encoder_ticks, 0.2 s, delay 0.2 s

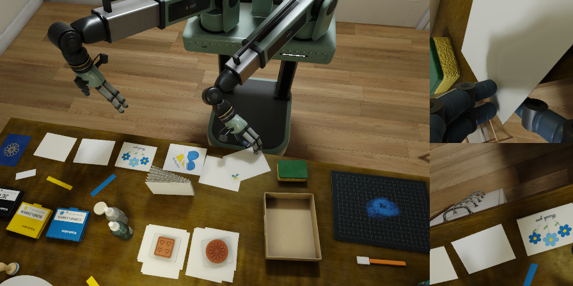R joints 31 105 158 0 -105 -106, 529 -456 945, 0 0 -100, 26 97 0, 126, tips 0 -75 146, 12 74 147, -12 74 147. L joints -36 76 76 -50 -86 105, 530 50 757, 37 67 -64, -31 -56 -77, 10, tips 0 16 145, 12 -12 147, -12 -12 147. Torso joints 526. Camera 1015 46 1642, -48 -14 -87, -19 98 -5
2398,3248,158,2048,850,844,126,0,-75,146,12,74,147,-12,74,147,1638,2911,76,1482,1066,3245,10,0,16,145,12,-12,147,-12,-12,147,526

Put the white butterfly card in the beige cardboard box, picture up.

2398,3248,158,2048,850,844,126,0,-75,146,12,74,147,-12,74,147,1636,2914,77,1487,1062,3241,0,0,13,144,12,-8,146,-12,-7,146,526
